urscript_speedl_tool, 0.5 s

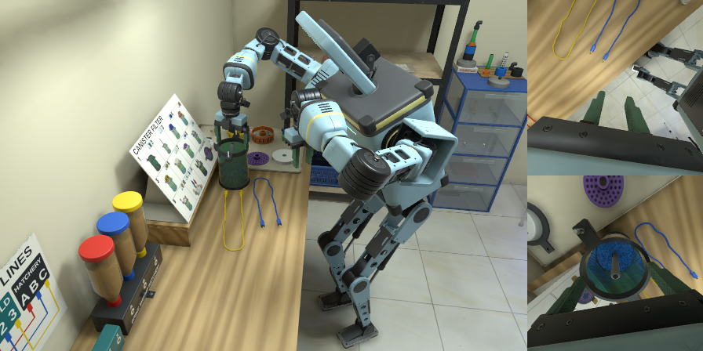R -121 795 1354, 0 100 0, 90 0 -44, 110. L 121 700 1072, 0 100 1, 88 0 47, 36. Base. Camera 977, 0 57 82, 100 0 0

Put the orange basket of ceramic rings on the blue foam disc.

speedl(in_tool([0.000, 0.000, -0.068, 0.00, 0.00, 0.00]), a=5) # right
rq_move(0) # right
speedl(in_tool([0.000, 0.000, 0.000, 0.00, 0.00, 0.00]), a=5) # left
rq_move(172) # left
set_base([0.000, 0.000, 0.000])
